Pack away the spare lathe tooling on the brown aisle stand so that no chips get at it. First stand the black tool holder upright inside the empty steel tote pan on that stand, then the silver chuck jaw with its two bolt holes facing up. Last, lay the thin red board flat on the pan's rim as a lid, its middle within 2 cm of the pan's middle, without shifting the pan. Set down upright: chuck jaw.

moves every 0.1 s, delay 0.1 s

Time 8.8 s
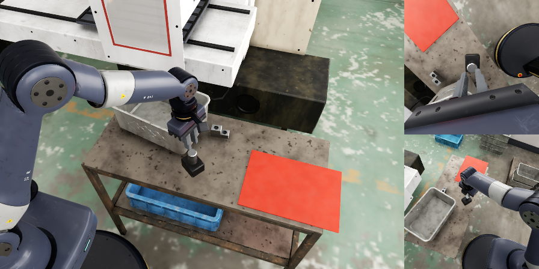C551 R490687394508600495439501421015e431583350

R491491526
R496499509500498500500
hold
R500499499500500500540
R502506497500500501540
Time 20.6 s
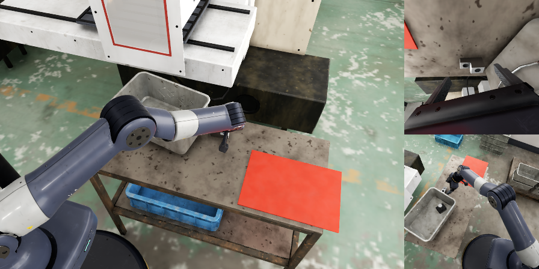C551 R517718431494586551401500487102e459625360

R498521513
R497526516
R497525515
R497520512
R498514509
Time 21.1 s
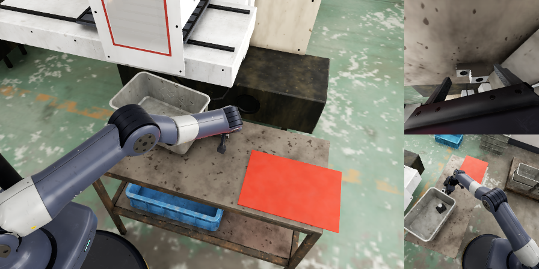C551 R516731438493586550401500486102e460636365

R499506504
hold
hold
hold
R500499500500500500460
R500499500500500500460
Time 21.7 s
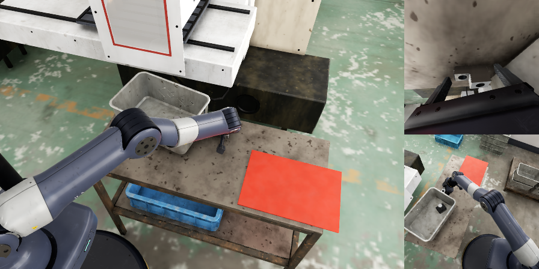C551 R516733440493586551401500486102e460641366

R499499499500500500460
R499499499500500500460
R499499499501500500460
R499499500501500500490
R499499500500500500490
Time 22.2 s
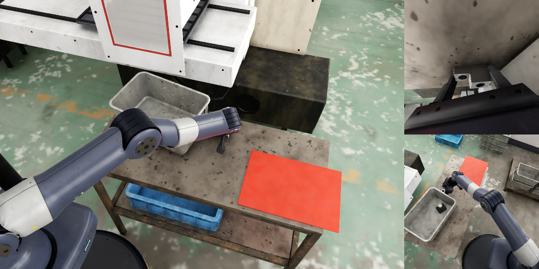C551 R516733440493586551401500486075e460641366

R499499500500500500490
hold
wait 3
R500493499
R499486499
R500475500
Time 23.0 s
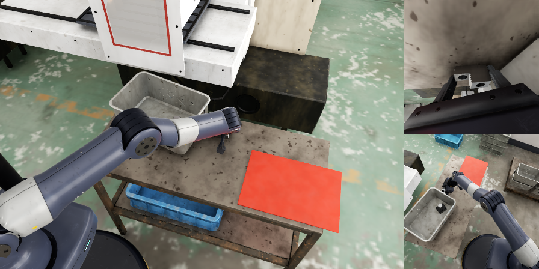C551 R516733440493586551401500486075e460641366

R499467499
R499458499
R499452498
R499447499
R498446499
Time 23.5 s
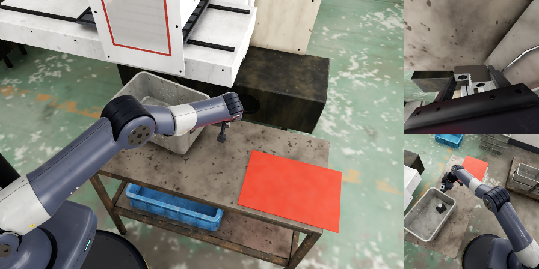C551 R516715440493586551401500486075e457627364

R493447501
R485452504500500500500
R471465510500501500500
R458481515
R453496518500501500500
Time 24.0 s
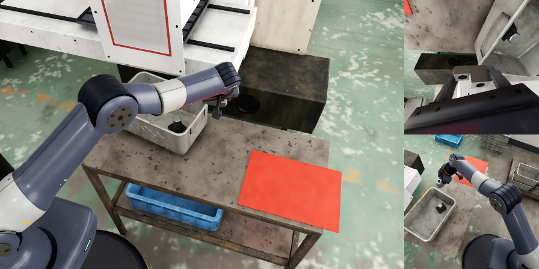C551 R509690442494586551401500487075e450610362

R452505518500502500500
R455515516
R457521515501501500500
R458525515
R459526515500502500500
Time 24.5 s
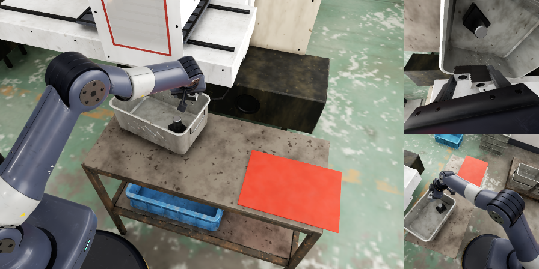C551 R484695453495586551401501490075e437602368

R459527515
R460527514500501501500
R463531513501501501500
R470535511501501500500
R479537507
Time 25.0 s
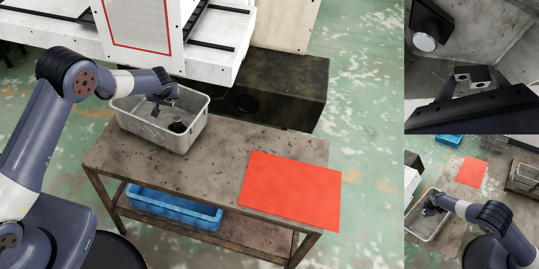C551 R463712461497586551400500493075e429606377

R488533504
R495526501
R499518499
R500508499
hold
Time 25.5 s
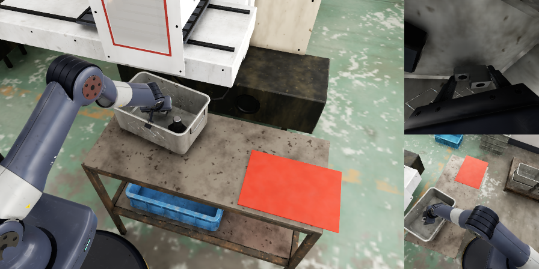C551 R456729464497586551400501493075e429616384

hold
hold
R500499499
R500501499
R500503499
R500504499
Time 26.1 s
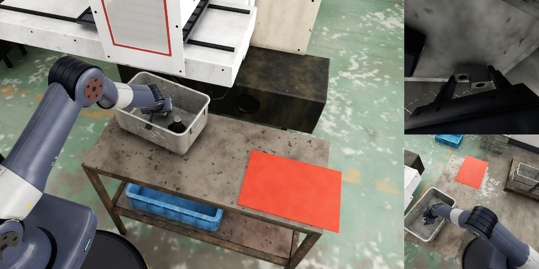C551 R456730464497586551400501493075e429617384

R500504499
R500503499
R500498499
hold
hold
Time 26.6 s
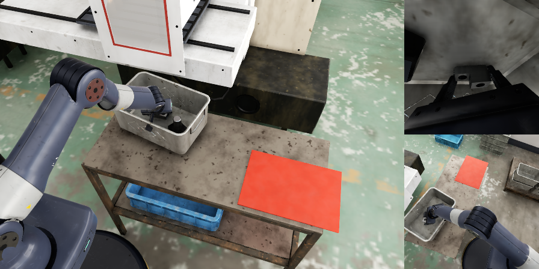C551 R457732464497586551400500493075e429618385

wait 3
R499499499500500500532
hold
hold
R500500499
hold
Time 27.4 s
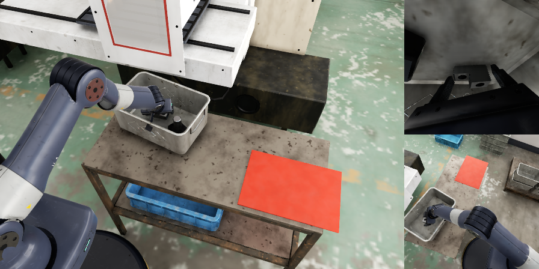C551 R456732464497586551400500493094e429618385

hold
R500496499
R500486498
R502474497500499499500
R508463492499497498500
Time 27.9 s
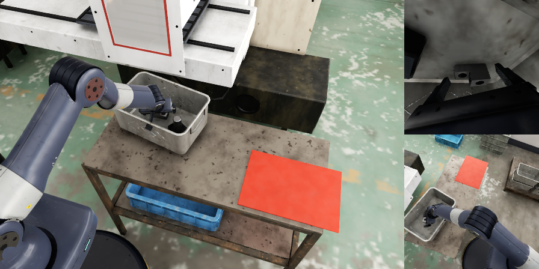C551 R457729464497586551400500493107e429616384

R516458485497494497500
R525460476495489496500
R533465470494485494500
R538468467494484493500
R540470465493483493500
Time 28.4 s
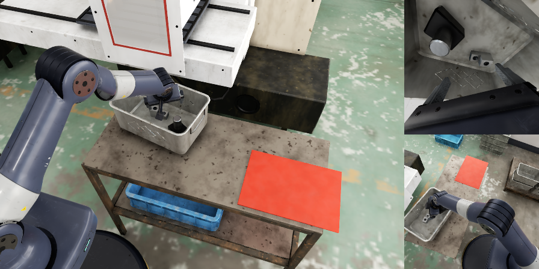C551 R467709454495589545403506477107e431603374

R539473464492483493500
R541474464493482493500
R542479463493482493500
R544485461492481492500
R545493460492480492500
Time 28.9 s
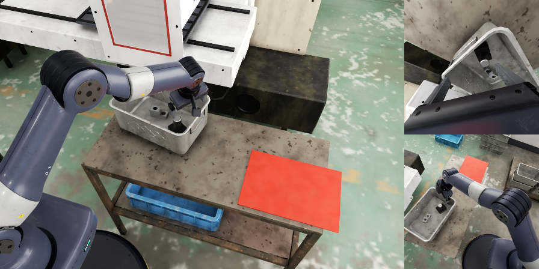C551 R490695434494595531418513445107e439599363

R546500460492480492500
R546509461492481492500
R545516462492481491500
R542523464492482492500
R541527465493482492500
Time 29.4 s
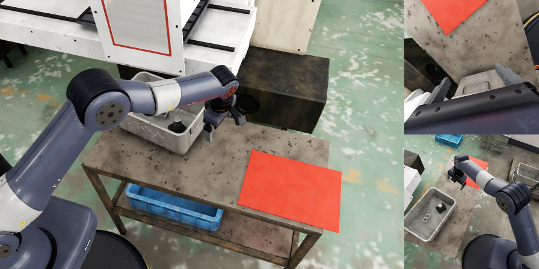C551 R515697413500599516447513416107e450606358

R539530467493483492500
R538531468493483492500
R539533468493483493500
R538533469494484493500
R533533472494486493500
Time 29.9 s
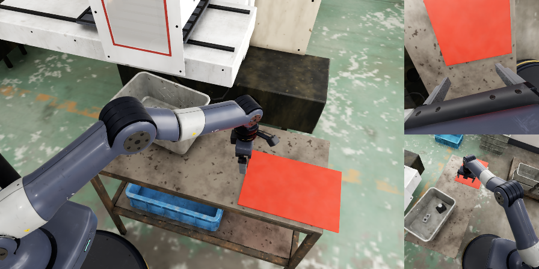C551 R537714394510599504479506402107e462622354

R526532478495488494500
R515529487498493497500
R506523495499497498500
R502512499
hold
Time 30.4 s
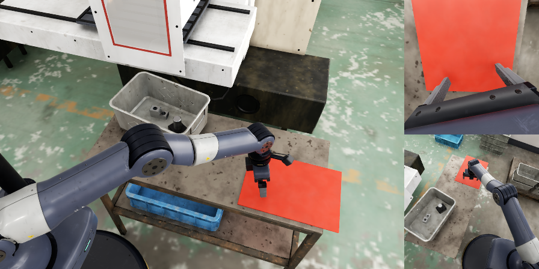C551 R548731384517599499498500400107e468638351

hold
hold
R499503500
R499511500
R499513500
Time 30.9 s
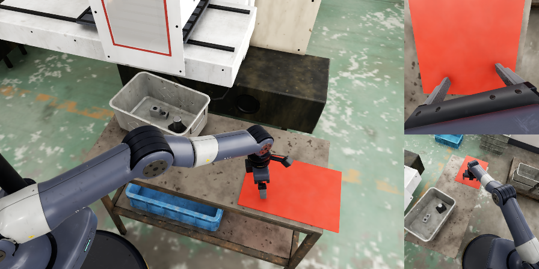C551 R549733384518598499498500400107e468639351

R499510499
hold
hold
R495509499500502501500
R489509501500504500500
R480509503500507501500
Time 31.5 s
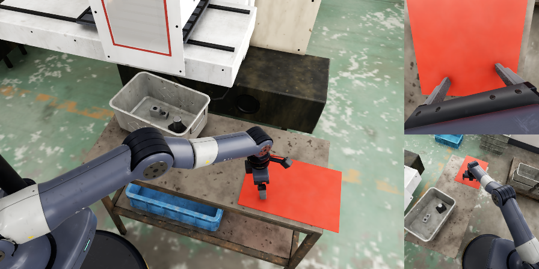C551 R549734384518598500497500400107e469641351

R473509504500509501500
R468509505500511501500
R465509505500513501500
R465509505500513502500
R466509505500512502500
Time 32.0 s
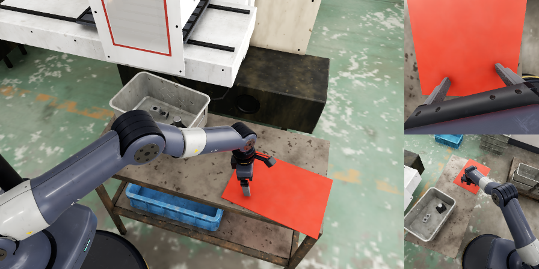C551 R536734387519598496480500402107e464629355

R471509504500510501500
R475509503501508501500
R482509502501505502500
hold
R495509499500502501500
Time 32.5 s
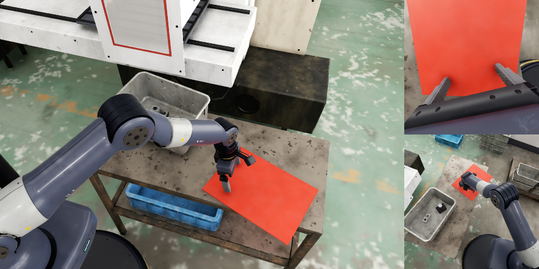C551 R524734390517598494465500406107e459622359

hold
R495509498501501501500
hold
R496509498501501501460
R496501498501501501460
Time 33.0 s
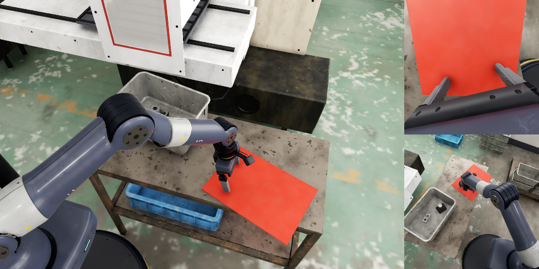C551 R524734390517598493464500407107e459622359

R496488497501501501460
R500472491506500499460
R504459483513498497460
R506465474519497497460
R507477468523496496463
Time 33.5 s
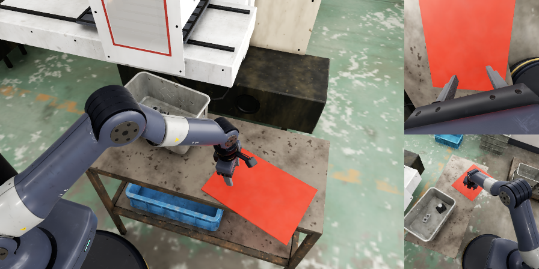C551 R525722385519598507466513407063e457611352

R509486466525496495500
R509489467524496495500
R508491469523496495500
R508494470524496495500
R508498470525496495500
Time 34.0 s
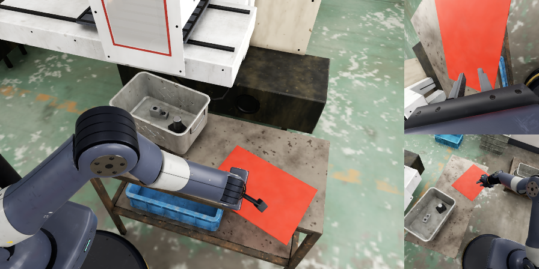C551 R529715367526583549475555421030e460600329

R508504470527496494500
R508510471528496493500
R507516472528496493500
R506522474528495494500
R505527476528495494500
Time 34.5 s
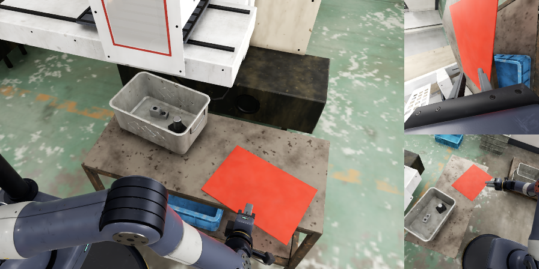C551 R534721351530545584488589457030e471618307

R504530477528496494500
R504527486524497495500
R505522496519497496500
R505512508511498497500
R504505516505499499500
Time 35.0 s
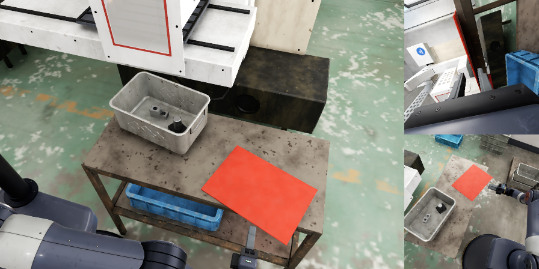C551 R537735343526502597499600498030e477659295

R504501518
R503500516
R501499509
hold
hold
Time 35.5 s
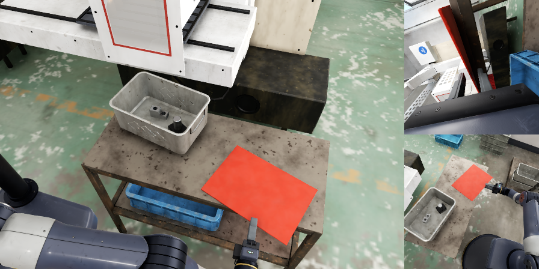C551 R539735351525500597500600500030e477664300

hold
R499499500500500500470
hold
hold
hold
hold
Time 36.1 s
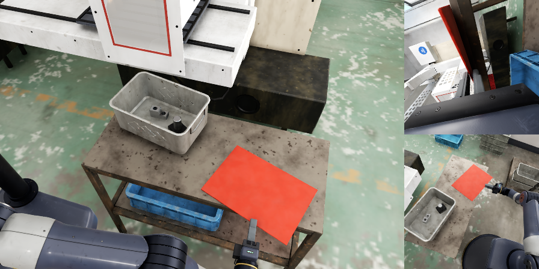C551 R539735351525500597500600500006e477664300

hold
hold
hold
R499494500
R499487500
R499479500
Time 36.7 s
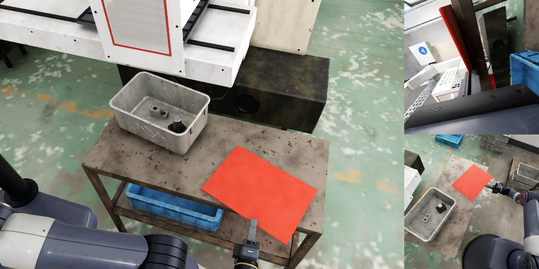C551 R539734351525500597499600500004e478663300

R497473501501500499500
R495465503
R492459505
R487455509501499500500
R481454513501498500500
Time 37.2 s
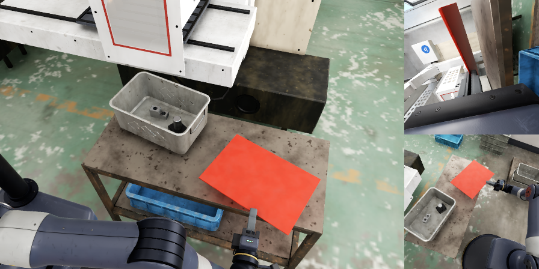C551 R537716353526500597500600500004e478645301

R476455517
R473459520501498499500
R469464523501498499500
R466467525501498500500
R464471526501497500500
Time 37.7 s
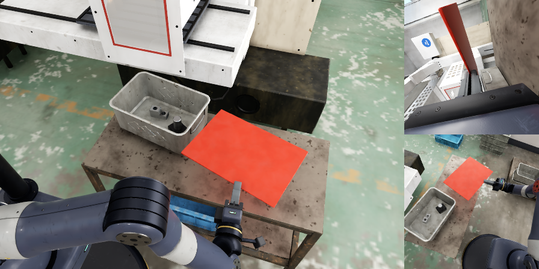C551 R523694364524501597500600499004e472619308

R463475528
R461480529502498499500
R459485530502497500500
R459491531501497500500
R459495531
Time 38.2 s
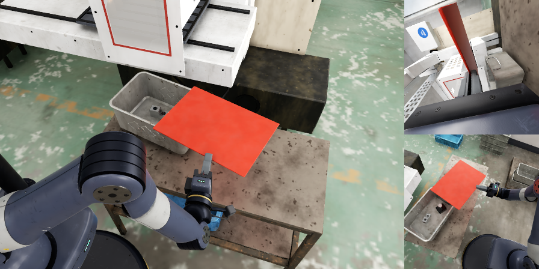C551 R502684380520500598500600500004e464604319

R458499532501498499500
R458503531501497500500
R459505531
R459505531501498500500
R458505531
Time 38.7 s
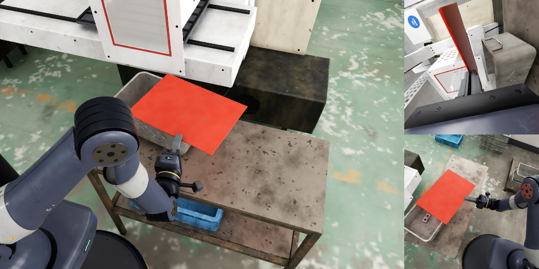C551 R480685399517500599500600500004e458601335

R458505530501498500500
R459506530501497500500
R462507528
R470511523501498500500
R478516516
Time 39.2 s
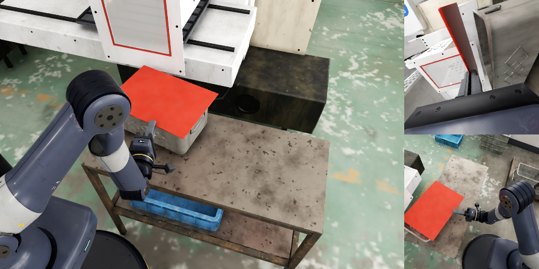C551 R459689416514500599500600500004e450604355

R488518508
R496515502
R499508500
hold
hold
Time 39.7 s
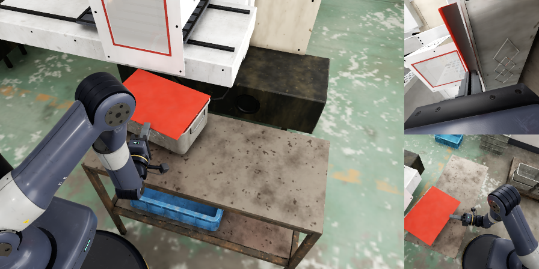C551 R454697419513500599500600500004e450612364

hold
R500500499
R501501501
R502503502
R502503502
R502502502
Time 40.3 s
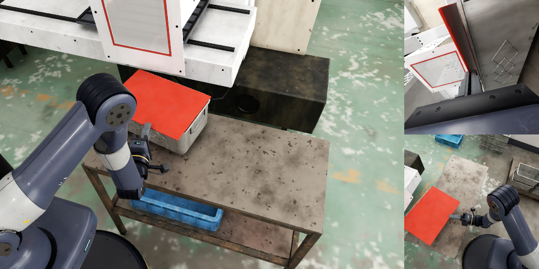C551 R455698420513500599500600500004e450613364

R502501503501499499500
R501500503
R502499502501500500500
R502499502
R501501502
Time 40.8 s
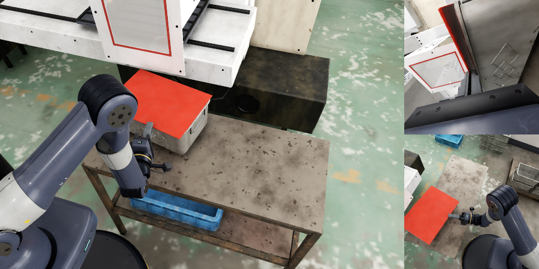C551 R456699421512500599500600500004e450614365

R500503500
R499504499
R500504499
R500503500
hold
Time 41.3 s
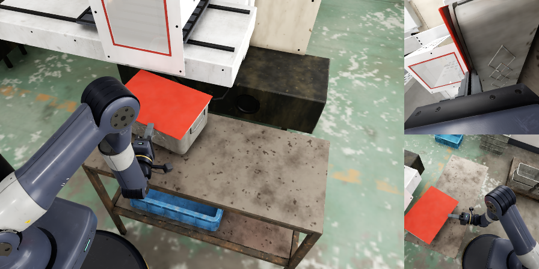C551 R457701422512499599500600501004e451616366

R499499499
hold
hold
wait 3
R500499499500500500520
hold
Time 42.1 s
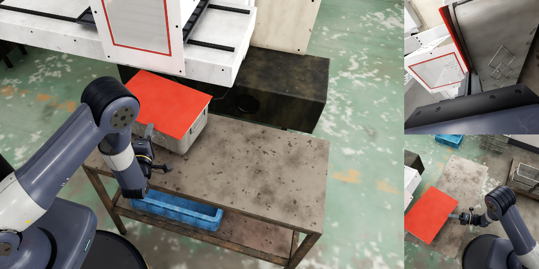C551 R456701422512500599500600500004e451616366

hold
hold
hold
hold
R499500494
